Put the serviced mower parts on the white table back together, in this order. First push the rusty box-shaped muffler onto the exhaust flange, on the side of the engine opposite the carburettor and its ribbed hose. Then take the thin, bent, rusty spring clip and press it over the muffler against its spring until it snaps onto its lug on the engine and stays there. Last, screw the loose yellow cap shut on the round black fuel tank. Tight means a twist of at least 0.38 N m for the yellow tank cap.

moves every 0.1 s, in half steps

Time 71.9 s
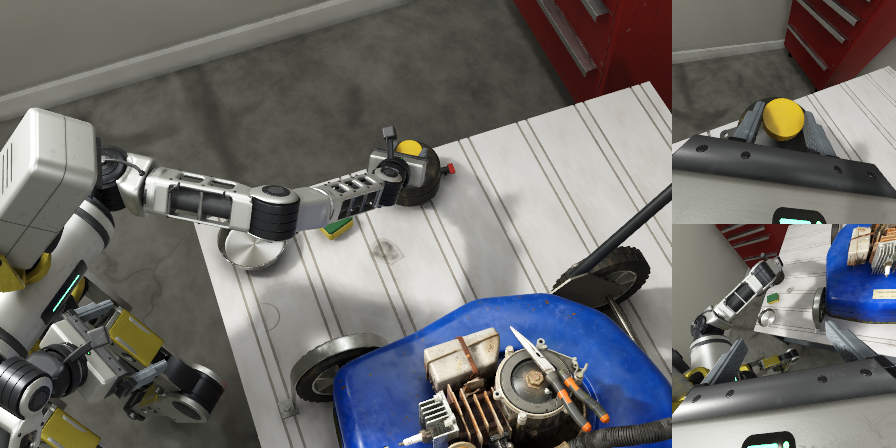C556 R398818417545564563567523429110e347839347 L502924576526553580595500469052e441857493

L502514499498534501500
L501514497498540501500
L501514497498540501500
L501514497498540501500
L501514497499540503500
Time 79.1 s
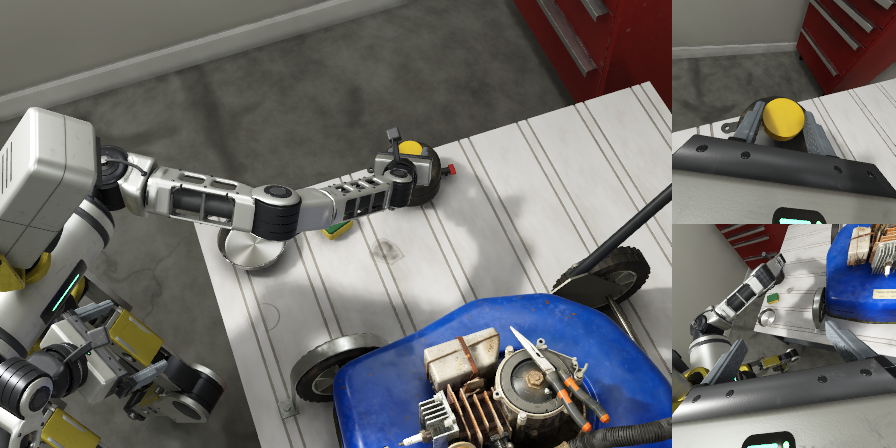C556 R398818417545564563567523429110e347839346 L503925576519554582597500477052e441860496

L502512499500540500500e494488467
L502512499500540500500
L502512499498540501500
L502512499500542500500
L501512497500542500500
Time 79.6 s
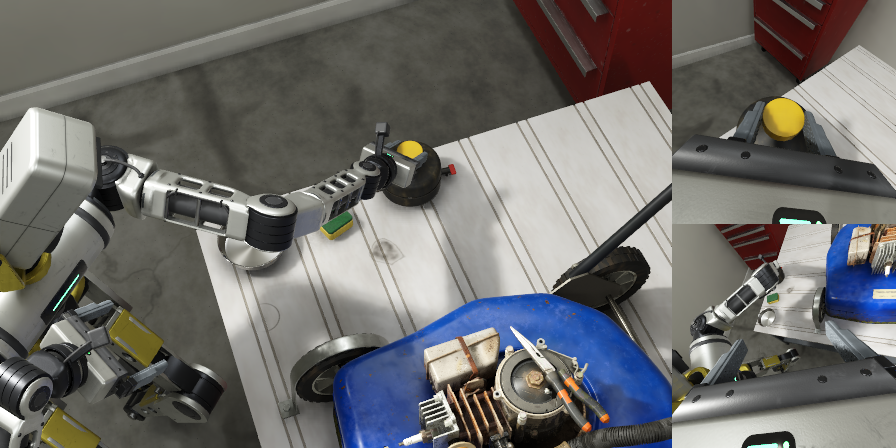C556 R398818417545564563567523429110e347839346 L503925575551553567579500439052e439858489

L501512497498540501500
L501512497499540503500
L501512497499540503500e499526507
L501512497498540501500e500530513
L501514497501540502500e502530521
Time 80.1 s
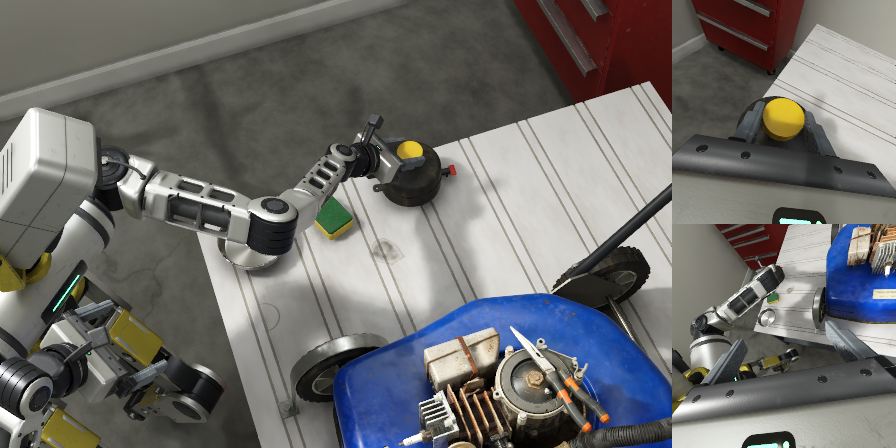C556 R398818417545564563567523429110e347839346 L504925575570554547555500417052e439861490

L501516497501542502500e503526528
L499518498499542503500e503532537
L499522498499542503500
L499524498501540502500
L499526498499540503500
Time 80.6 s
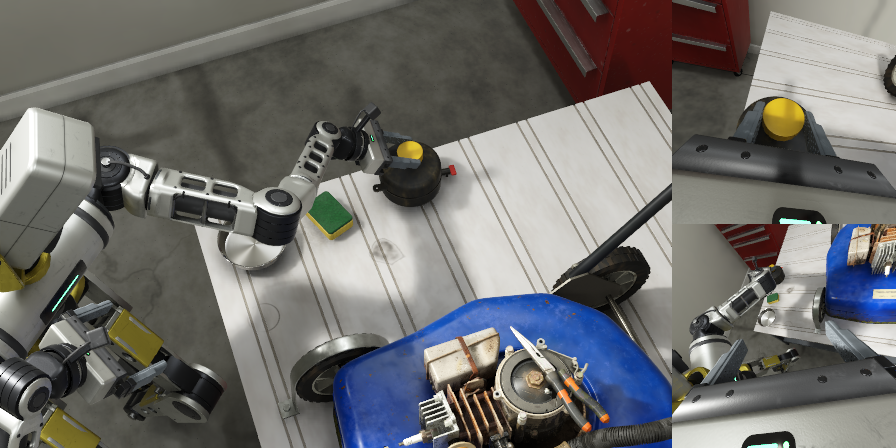C556 R397818417545564563567523429110e347839346 L504925574583553518521500402052e440868499

L499530498499542503500
L498532496500542504500
L498534496500540504500
L498536496501540506500
L498538496501542506500
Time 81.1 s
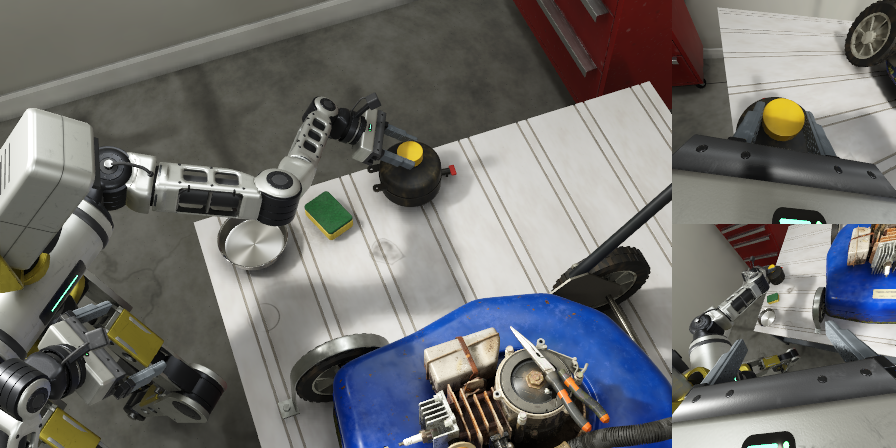C556 R397818417545563563567523429110e347839346 L504925573585551486483500401052e439874514

L496538497502542508500
L496538497502542508500
L496538497502542508500
L496538497505542509500
L496538497505544509500
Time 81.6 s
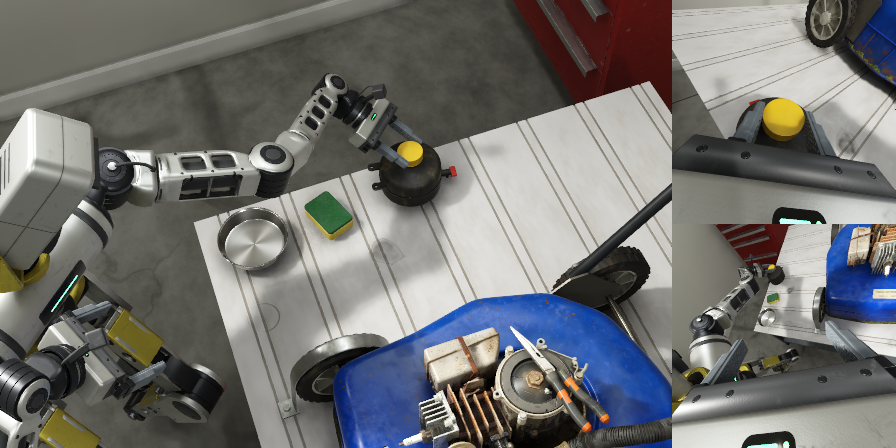C556 R397818417545563563567523429110e347839346 L504925573575550456449500414052e435877532

L496538496505542509500
L496538496506528508500
hold
hold
hold
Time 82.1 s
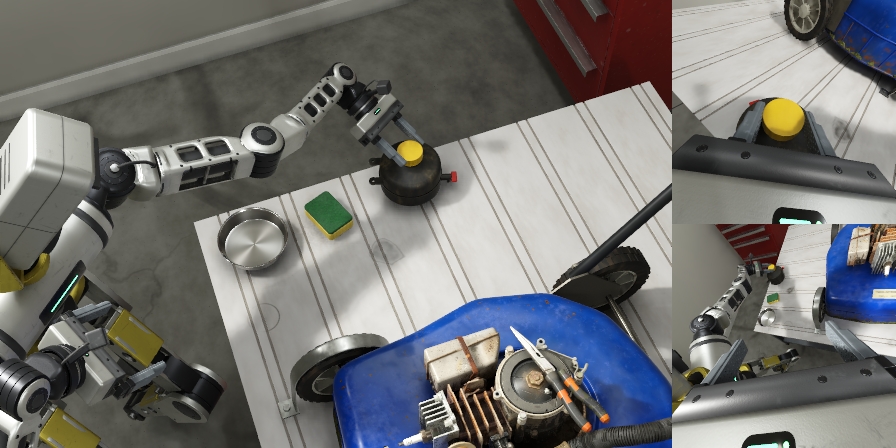C556 R397818417545563563567523429110e347839346 L504925573568550446438501422052e431878544

L498520496506504508500
L498504496506500508500
L498500496
hold
hold
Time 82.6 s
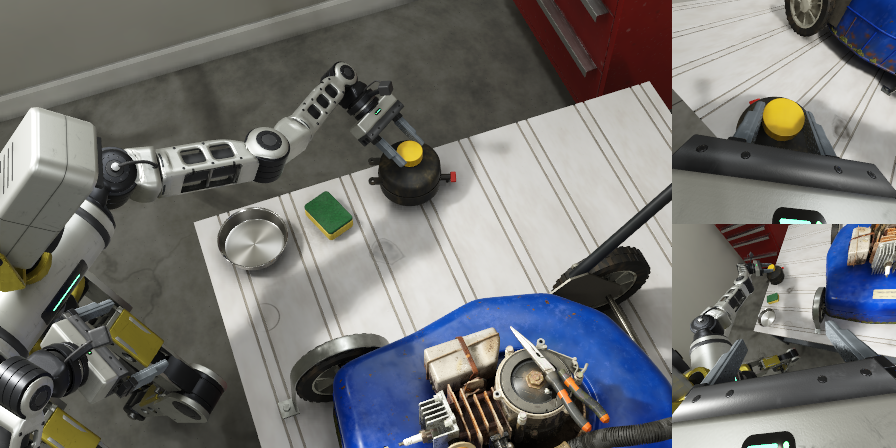C556 R398818417545564563567523429110e347839347 L504925572566553448438501422052e433877541

L500502500
L500502500501500502528
hold
hold
hold
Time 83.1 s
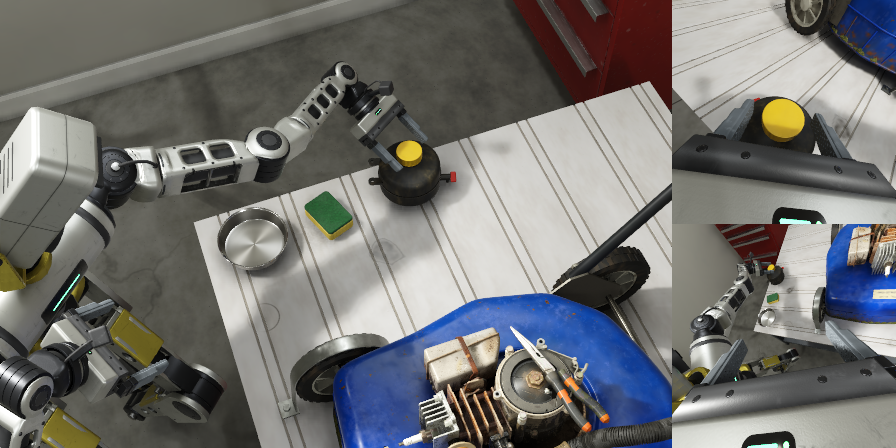C556 R398818418545564563567523429110e347839347 L504925572566554448438500422080e433877541

hold
hold
hold
hold
L500502500
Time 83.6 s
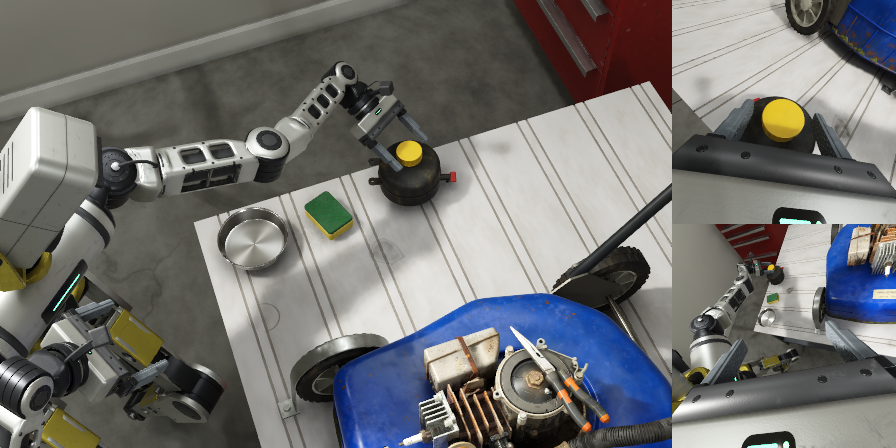C556 R398818417545564563567523429110e347839346 L504925572566554448438500422080e433877541

hold
hold
hold
L489484510
L478464518
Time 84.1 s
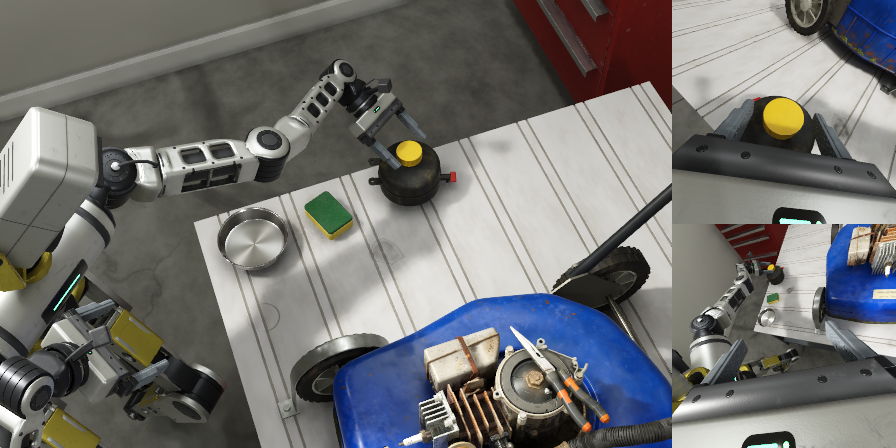C556 R398818418545564563567523429110e347839346 L502923574566554448438500422080e433876540

L468446525
L463438528
L460432531
L462434531
L476458519
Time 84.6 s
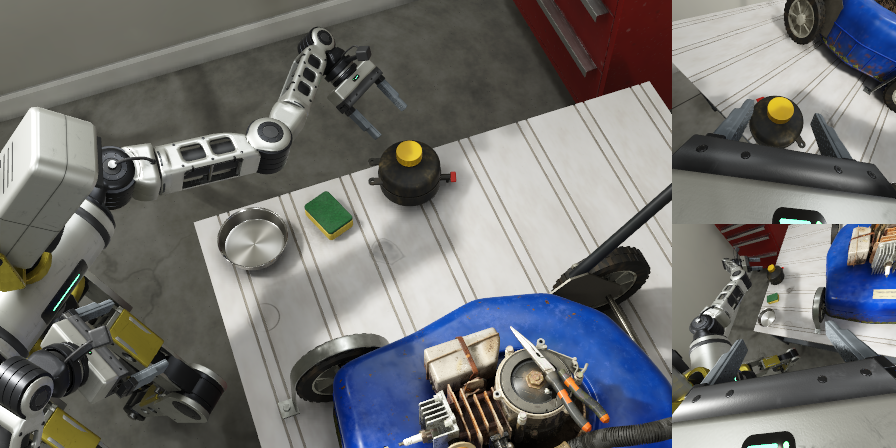C556 R398818417545564563567523429110e347839346 L492906581566554448438500422080e435870541

hold
L500500500
hold
hold
hold
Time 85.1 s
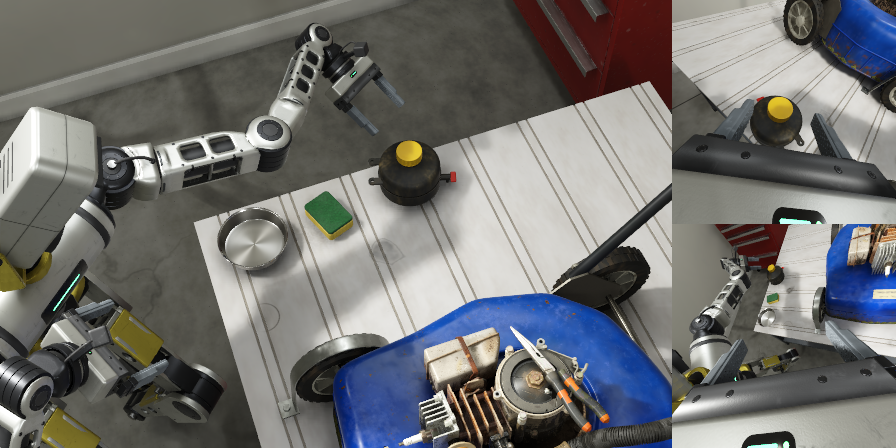C556 R398818418545564563567523429110e347839346 L492906581566554448438500422080e435870541

hold
hold
hold
hold
hold
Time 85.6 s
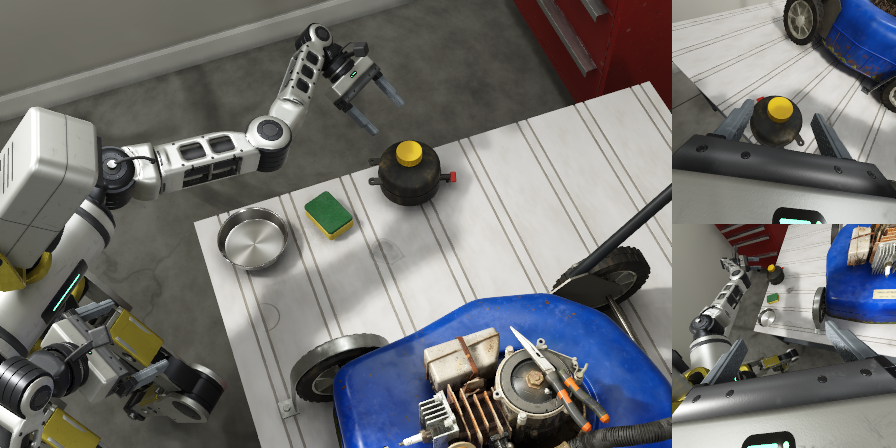C556 R398818418545564563567523429110e347839346 L492906581566554448438500422080e435870541

hold
hold
hold
hold
hold
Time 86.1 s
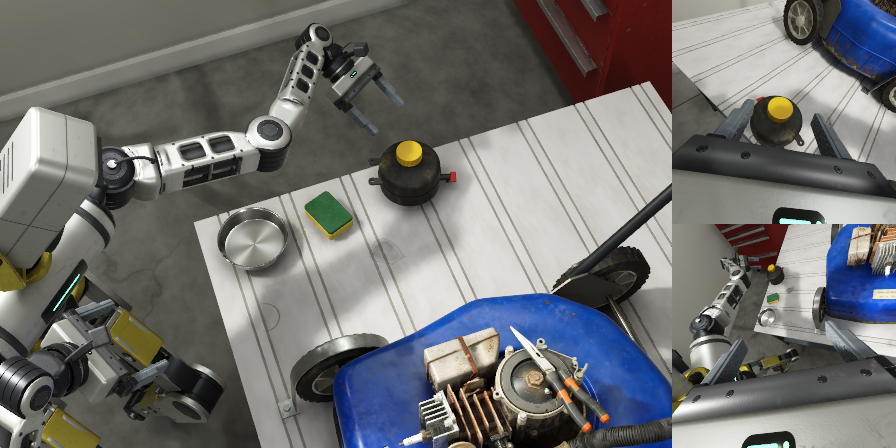C556 R398818418545564563567523429110e347839346 L492906581566554448438500422080e435870541

done
